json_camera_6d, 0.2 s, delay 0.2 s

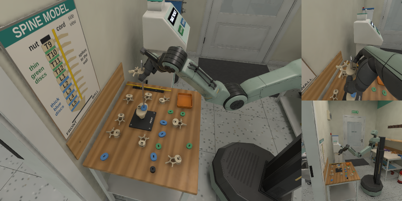R -43 -129 793, -58 46 67, 22 -71 68, 30, tips 22 23 131, 22 90 133, 8 54 76, -14 52 67. Base. Camera 825, -1 -71 -71
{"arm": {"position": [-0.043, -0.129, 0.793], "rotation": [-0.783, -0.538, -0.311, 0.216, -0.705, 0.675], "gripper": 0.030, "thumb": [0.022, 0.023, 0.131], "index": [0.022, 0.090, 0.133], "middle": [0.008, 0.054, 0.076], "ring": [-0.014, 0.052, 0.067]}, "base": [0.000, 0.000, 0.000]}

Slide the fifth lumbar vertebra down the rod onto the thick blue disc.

{"arm": {"position": [-0.042, -0.073, 0.849], "rotation": [-0.783, -0.538, -0.311, 0.216, -0.705, 0.675], "gripper": 0.015, "thumb": [0.023, 0.030, 0.130], "index": [0.022, 0.083, 0.131], "middle": [0.008, 0.053, 0.077], "ring": [-0.014, 0.052, 0.067]}, "base": [0.000, 0.000, 0.000]}
